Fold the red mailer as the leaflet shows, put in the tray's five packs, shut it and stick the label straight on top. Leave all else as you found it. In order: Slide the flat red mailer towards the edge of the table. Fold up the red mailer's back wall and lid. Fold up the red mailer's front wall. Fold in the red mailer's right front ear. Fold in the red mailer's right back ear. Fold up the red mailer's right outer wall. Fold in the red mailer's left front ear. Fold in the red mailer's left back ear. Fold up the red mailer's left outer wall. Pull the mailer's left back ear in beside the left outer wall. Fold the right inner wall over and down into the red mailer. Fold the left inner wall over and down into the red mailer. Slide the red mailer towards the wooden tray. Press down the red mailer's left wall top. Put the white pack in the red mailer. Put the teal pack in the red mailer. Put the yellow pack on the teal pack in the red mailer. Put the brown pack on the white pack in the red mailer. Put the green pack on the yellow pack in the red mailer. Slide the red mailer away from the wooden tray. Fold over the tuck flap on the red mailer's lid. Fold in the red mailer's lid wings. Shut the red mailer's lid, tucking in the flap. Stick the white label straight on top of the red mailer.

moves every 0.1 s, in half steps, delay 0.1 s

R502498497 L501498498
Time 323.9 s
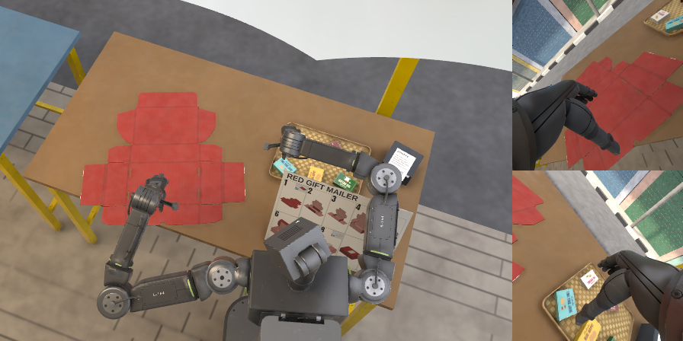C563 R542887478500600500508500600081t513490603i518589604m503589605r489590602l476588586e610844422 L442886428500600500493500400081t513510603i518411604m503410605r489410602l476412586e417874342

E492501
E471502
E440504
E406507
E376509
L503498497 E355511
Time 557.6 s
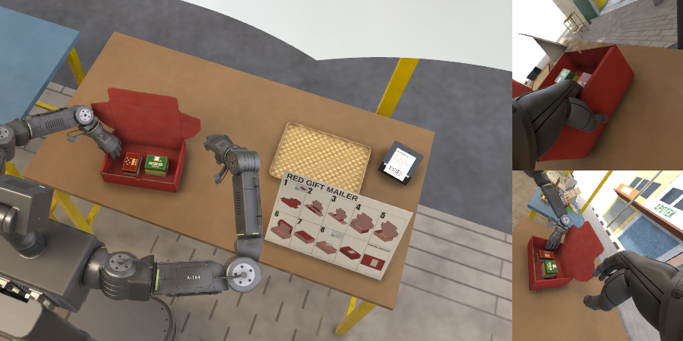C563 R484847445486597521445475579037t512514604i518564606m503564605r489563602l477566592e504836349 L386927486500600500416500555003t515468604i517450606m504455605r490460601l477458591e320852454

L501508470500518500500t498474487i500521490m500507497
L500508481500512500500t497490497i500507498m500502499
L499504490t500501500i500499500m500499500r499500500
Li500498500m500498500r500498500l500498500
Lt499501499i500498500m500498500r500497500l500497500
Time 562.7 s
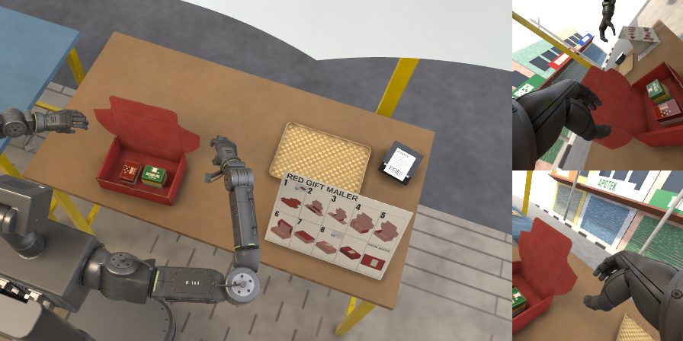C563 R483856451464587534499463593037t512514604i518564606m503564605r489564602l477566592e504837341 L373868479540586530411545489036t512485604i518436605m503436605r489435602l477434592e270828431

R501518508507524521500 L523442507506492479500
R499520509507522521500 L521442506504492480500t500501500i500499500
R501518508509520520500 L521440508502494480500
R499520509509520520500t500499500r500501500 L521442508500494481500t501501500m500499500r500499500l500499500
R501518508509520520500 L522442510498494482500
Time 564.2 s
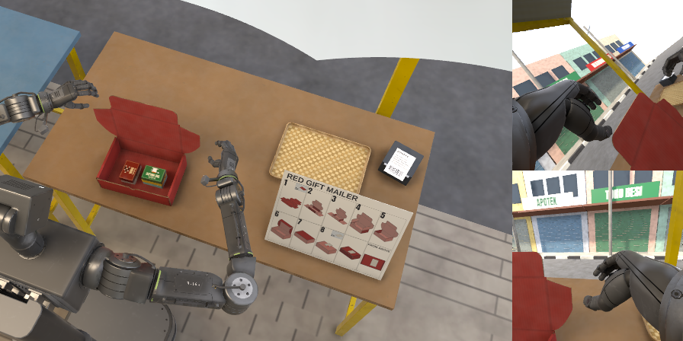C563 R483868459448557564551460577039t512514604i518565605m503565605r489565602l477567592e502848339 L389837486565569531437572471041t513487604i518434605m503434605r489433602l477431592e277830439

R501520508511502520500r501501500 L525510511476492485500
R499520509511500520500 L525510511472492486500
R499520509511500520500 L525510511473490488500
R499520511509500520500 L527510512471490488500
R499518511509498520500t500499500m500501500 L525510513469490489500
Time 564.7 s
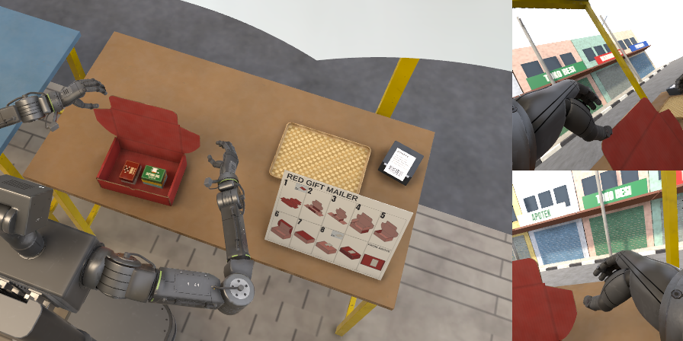C563 R483872462442544569558463573039t512514604i518565605m503565605r490566602l477567592e499855341 L395840489571567522447571453041t513487604i518434605m503434605r489433602l477431592e283838443

R499518511509496520500 L525510513467490489500e531518517
R501518510509494520500 L526512510467490489500e531516517
R501518510509492520500 L527510512466488492500
R501518510508492518500 L526510510464486493500
R499518511506490519500 L525508513464486493500
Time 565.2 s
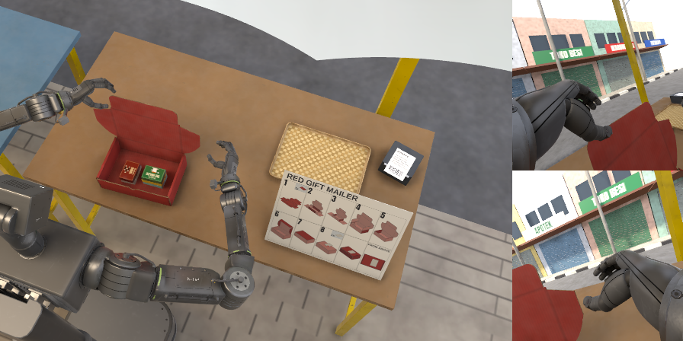C563 R483876465434530569561468572040t512513604i518565605m503566605r490566602l477567592e500855345 L401843492574566511457561433041t513487604i518434605m503434605r489433602l477431592e289842446

R499520511507490521500 L525510511464486493500
R499518511505488522500 L525512513462486493500
R499520511505488522500i500501500l500501500 L525512511461484496500
R499518511505486522500 L527510512461484496500
R499520511505486522500 L525508511465484496500
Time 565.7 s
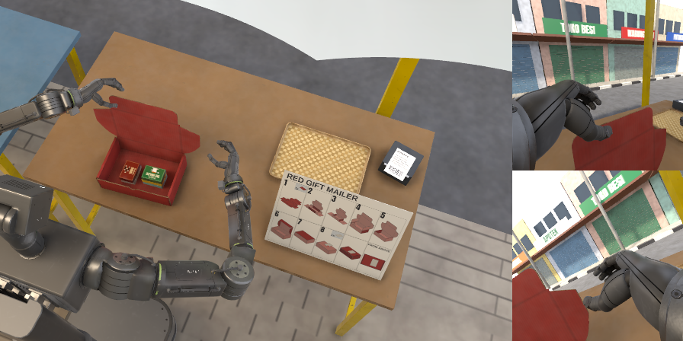C563 R484879467425516564560474576040t512513604i518565605m503566605r490566602l477568592e499855352 L407845495577564501467541415041t513487604i518434605m503434605r489433602l477431592e297845450

R500518513503484522500 L517506507476488497500
R500520513502484520500
R498518513500484521500 L499500498496498499500
R498518513500484521500t500499500m500501500r500501500
R498518513500484521500
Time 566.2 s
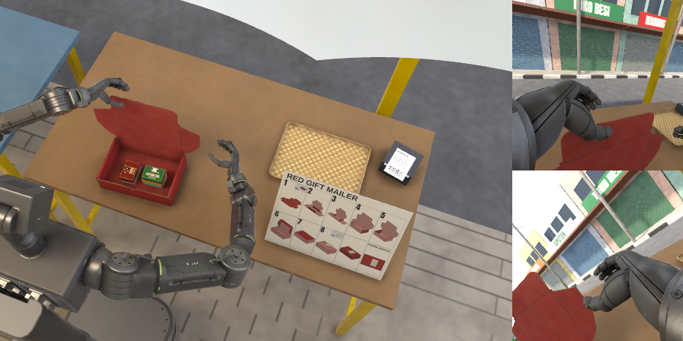C563 R484884470417501555554481582040t512513604i518566605m503566605r490566602l477568592e497857361 L411846496578562496474526407041t513487604i518434605m503434605r489433602l477431592e302846452

R498518513500482521500
R498518513498482521500
R500516513498482521500
R499510509499488515500
R497506503
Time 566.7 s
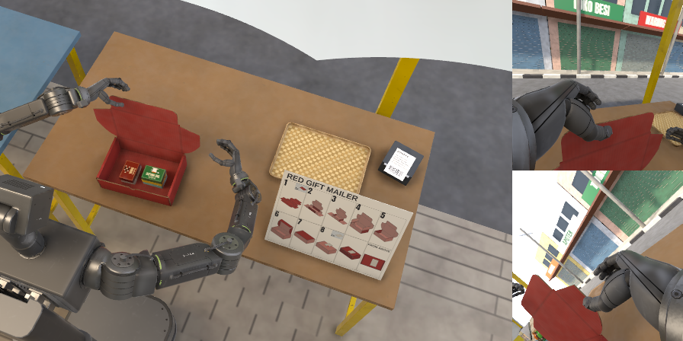C563 R484887473411487544545489589042t512512604i518566605m503567605r490567602l477568592e492861372 L411846496578562496474526407041t513487604i518434605m503434605r489433602l477431592e302846452

hold
hold
hold
L513512494t500497500i500502500m500502500r500503500l499502500
L526526490502500499500t500496500m500501500r500505500l499505500
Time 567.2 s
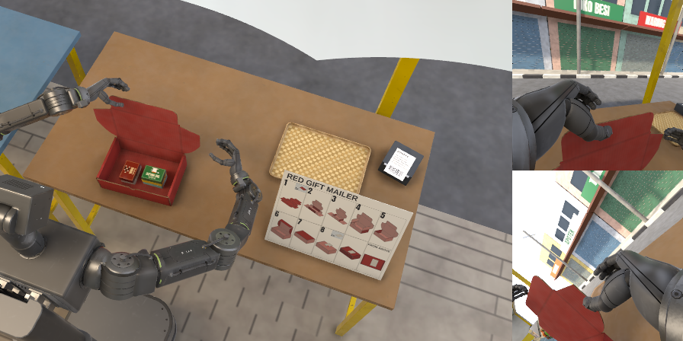C563 R483888473410484541543491590042t512512604i518566605m503567605r490567602l477568592e490862374 L411846496578562496474526407041t513487604i518434605m503434605r489433602l477431592e302846452

L536538487t501489499i500505500m500502500
L537542486t500497500m500504500r500503500
L537546486t500498500i500504500m500505500r500503500l500503500
L536544487i500501500m501500500
L522530491t500492499i500503500m500501500
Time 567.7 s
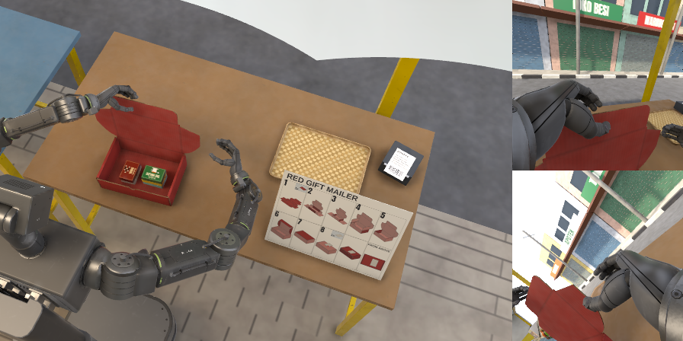C563 R483888473410484541543491590042t512512604i518566605m503567605r490567602l477568592e490862374 L418854494578562496474527407029t513481604i518439605m503439605r489439602l477437592e307852452

L511514494t500499500i500501500r500502500l500503500
Lt500492498i500504499m500504499r500500501l500501500
Lt500491498i500506499m500505499r500505500
L499502498t501486496i500508498m500505499l501501500
Lt501487496i500508498m500505499r500505500
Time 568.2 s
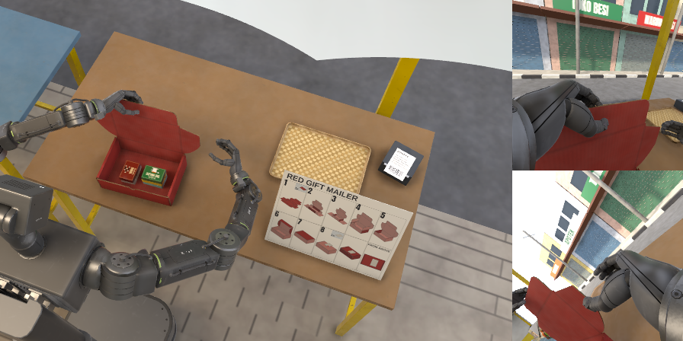C563 R483888473410484541543491590042t512512604i518566605m503567605r490567602l477568592e490862374 L421858493578562496474527407017t513473602i518444604m503442604r489442602l476439592e310854452

R499498498 Lt501490497i500508498m500505499r500504500l500501500
Li500508498r500503500
Lm500503500r500503500l500501500
Lt500496499i499508498m500503500r500503500
Ll500501500
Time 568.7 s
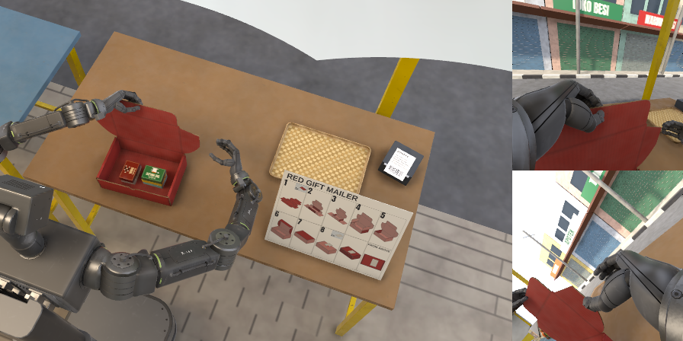C563 R483888473410484541543491590042t512512604i518566605m503567605r490567602l477568592e490862374 L421858493578563497475527407000t514461599i518448604m503448603r489448602l477441592e310855452

L499502496501502497500t500495498i499509498m500502500r500502500l500501500
L496502487507502496500t500494498i500510498m500503500r500502500
L492502475517502495500r500502500l500501500
L492504467523502493500i500511497r500502500l500502500e484528482
L491506465527502491500t501492497i499511496m500503499r500503500e483534478
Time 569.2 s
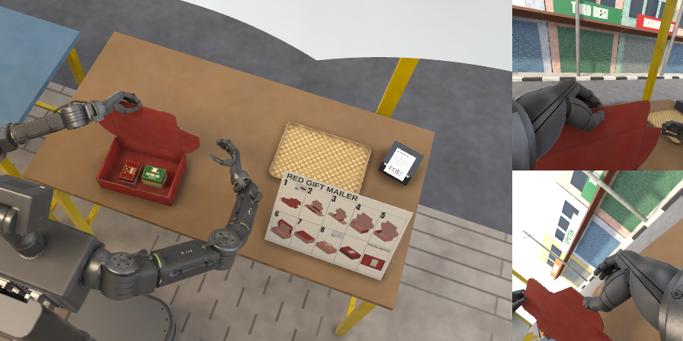C563 R483888473410484541543491590042t512512604i518566605m503567605r490567602l477568592e490862374 L420857492579562499475531408000t514460600i518449605m503451604r489452602l477442592e309856451

L493506471525502492500
L495508477525500492500t500491496i499512496l500502500
L496508482523500493500m501503499
L498510486525500492500
L498512488525502492500l501502500
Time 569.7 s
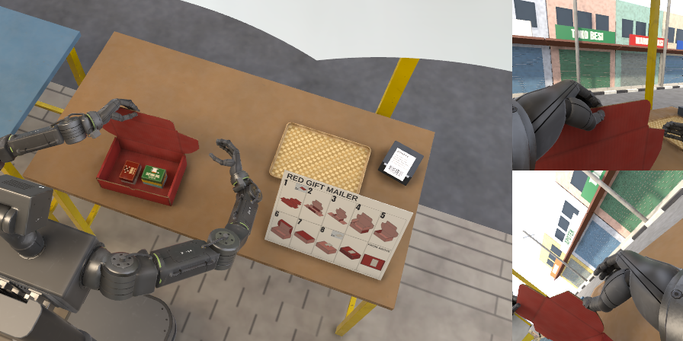C563 R483888473410484541543491590042t512512604i518566605m503567605r490567602l477568592e490862375 L419858487582557510477549416000t515460600i517449605m503452604r489455602l476445592e306863446

L499514490525502492500
L499518492525500492500
L499520492527500491500
L500522494528500489500i500514495r500501500l499501500
L501526496528502489500i500513496m500504499l500502500
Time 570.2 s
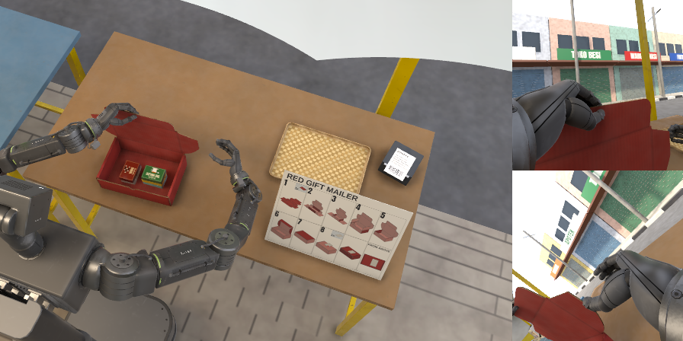C563 R483888473410484541543491590042t512512604i518566605m503567605r490567602l477568592e490862375 L418859485584550521479566428000t515459600i517448606m504452604r489455602l477447592e306871441

L501528497528500489500
L503532497528500489500
L504536499529500486500t499494497i499514495l500502499
L504538499529502486500
L503536497531502486500r501503499
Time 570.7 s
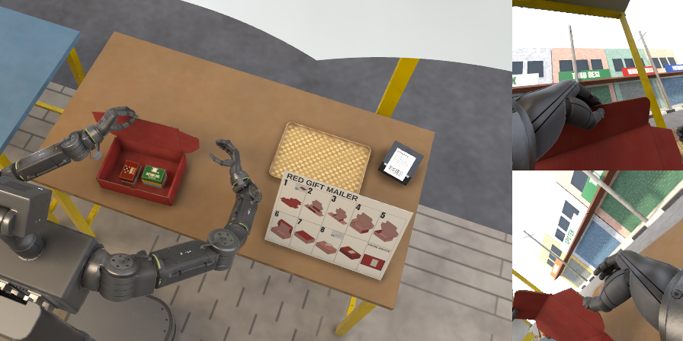C563 R483888473410484541543491590042t512512604i518566605m503567605r490567602l477568592e490862375 L418861484587539531483582445000t516458599i518447606m504451605r489455603l477449592e309883432

L500534494529504486500t499496498i500510497m500504498r501503499
L495542491528502489500t500498499i500503499m500502499r500502499
L489548493522502491500t501500500i500499500m500500499r500501499l500499500
L491540497t500501500i500498500m500499500r500501499l500498500
L492526501505502496500t500501500i500498500r501502499l500498500
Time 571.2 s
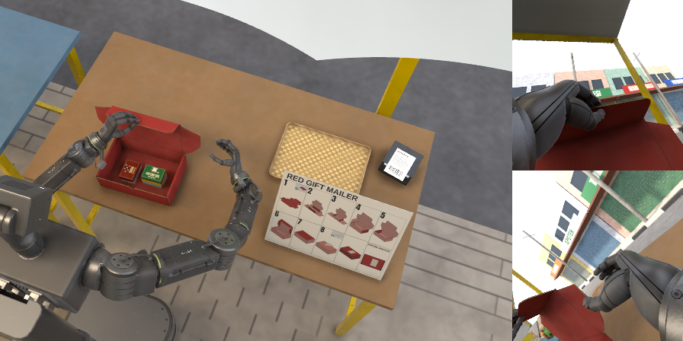C563 R484888473410484541543491590042t512512604i518566605m503567605r490567602l477568592e490862375 L418868483589524538490593465000t516459600i518446606m504448606r488449604l476449591e321898413

L494512502
Li499500500
Li500501500m500502499r500506498
Lr500507497
L496506499502500499500t500504500i500497500m500499499r500504497l499498500
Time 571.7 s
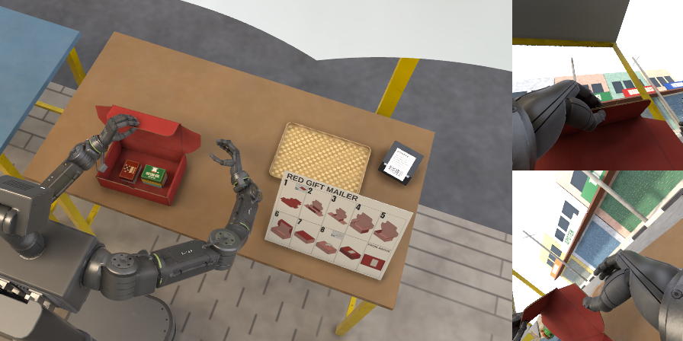C563 R484888473410484541543491590042t512512604i518566605m503567605r490567602l477568592e490862375 L417871483590522538491594468003t516461600i517445606m504446606r489446605l477446591e324899410

L494522496510500497500t498512502m500498498r501499497l500495500e534514468
L494538494517500495500t498512503i500498500r501499497l499496500
L493546492520500491500t498511503i500499499m500497499r501498497l500496500
L494544494522500491500t499507502
L496542499521500493500t499505501
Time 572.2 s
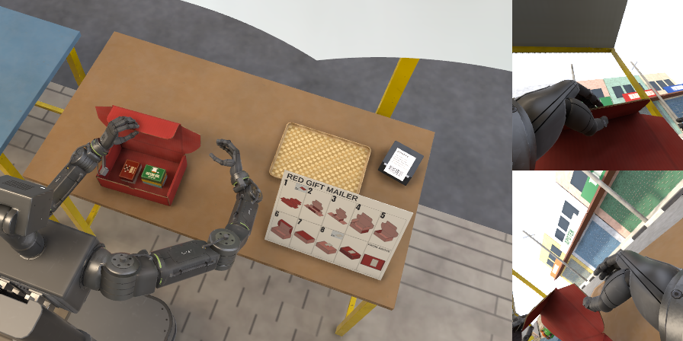C563 R484888473410484541543491590042t512512604i518566605m503567605r490567602l477568592e490862375 L417875482590517539493597476018t514473603i518443606m504442605r489441602l476440591e330902404

L497536503517500495500t499503501r501503499l500501500
L497524503511500496500m500501500r501505499l500502500
L486508494t500503500i500498500m500499500r501504499l500501500
L454492468t500503500m500499501r500504499e445508480
L423484449497500499500t500504500i500497500m500498501r500502499l499500501e402508468
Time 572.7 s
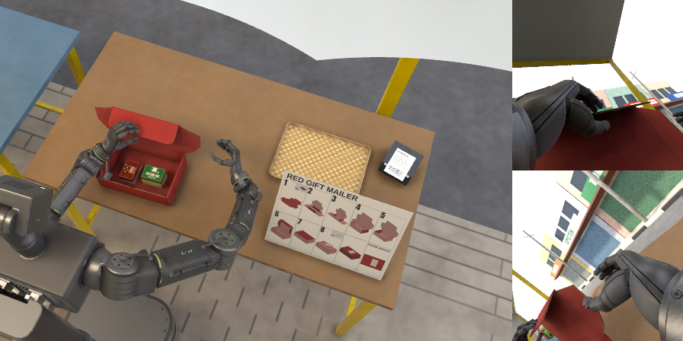C563 R484888473410484541543491590042t512512604i518566605m503567605r490567602l477568592e490862375 L417881482591508541496599488024t513479605i518442605m504441604r490438601l477437591e337902401

L406482448488504495500
L407486465480506492500t500503500i500498500m500498500r499501500l499499500
L415494491469510489500
L424500512462512487500t500502500i500498500m500498500r499500501l500498500
L428504523458514486500
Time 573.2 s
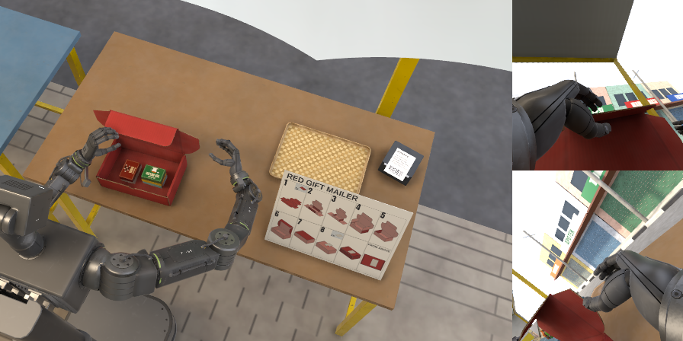C563 R483888473410484541543491590042t512512604i518566605m503567605r490567602l477568592e490862375 L400878474592510538499598478032t513483605i518438605m504438605r490438601l477436592e317903394

L429504527457514484500t500502500i500498500m500498500r500499500l500498500
L427504528457512484500l500499500
L428504525457512484500t500502500i500498500m500498500r500498500l500499500
L428504523458512486500r500498500
L430504524458514486500t500502500i500498500m500498500r500497500l500498500
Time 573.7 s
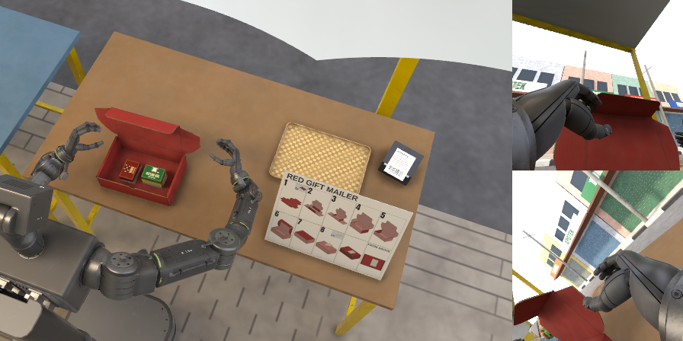C563 R483888473410484541543491590042t512512604i518566605m503567605r490567602l477568592e490862375 L385880479596510525505586449037t512485605i518436605m503436605r489436602l477433592e303899396

L431504526458514486500r500498500
L433506528458514486500t500502500
L441508532458512486500m500499500
L453512536458514486500
L467514542460514486500
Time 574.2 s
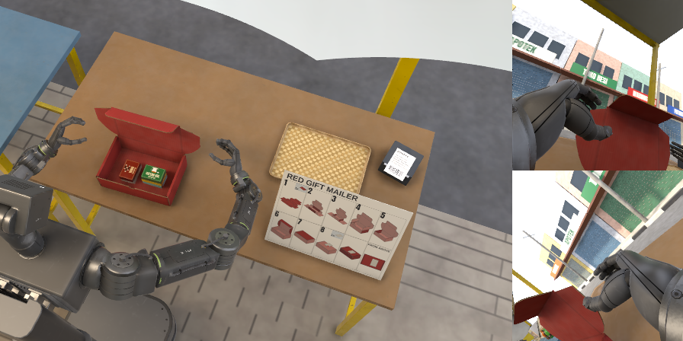C563 R483888473410484541543491590042t512512604i518566605m503567605r490567602l477568592e490862375 L371881485599506512506565424041t512488605i518434605m503434605r489433602l477431592e289891400

L475516548460514486500
L481518552460514486500
L483518552457514484500
L483518552457514484500e500474552
L483516552458514486500e504474551
